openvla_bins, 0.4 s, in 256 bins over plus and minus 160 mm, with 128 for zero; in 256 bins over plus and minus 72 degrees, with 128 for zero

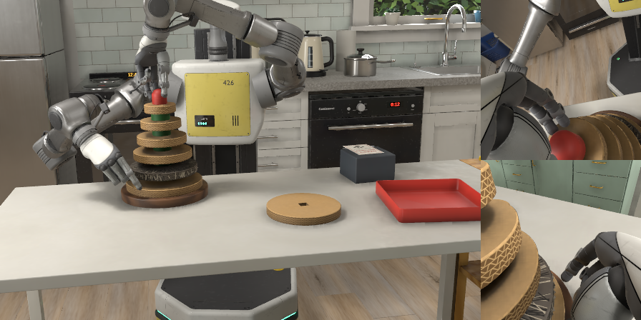R -274 50 1402, 53 72 45, 42 24 -87, 51, tips 11 4 134, 16 97 135, 7 47 81, -10 43 72. L -206 -171 1409, 14 99 6, 55 -2 -83, 46, tips 14 -20 134, 26 -82 135, 7 -81 135, -11 -44 71. Base. Camera 1240, -2 -97 -25

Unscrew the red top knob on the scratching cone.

128 128 128 128 128 128 126 128 128 128 128 128 128 128 128 128 128 128 128 128 128 128 128 128 128 101 129 125 128 128 130 128 128 130 128 128 128 128 128 128 128
